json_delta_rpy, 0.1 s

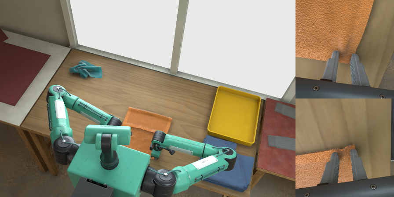R 366 -142 16, -1 0 -100, -100 0 1, 21. L 364 127 15, 0 1 -100, -100 1 0, 21. Base. Camera -481 -323 1780, 56 17 -81, 33 -94 3

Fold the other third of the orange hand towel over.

{"right": {"position": {"x": 0.8, "y": -0.3, "z": -0.4}, "rotation": {"roll": 0.1, "pitch": -0.2, "yaw": 0.0}, "grip": 0.15}, "left": {"position": {"x": 0.9, "y": -0.4, "z": -0.1}, "grip": 0.15}}
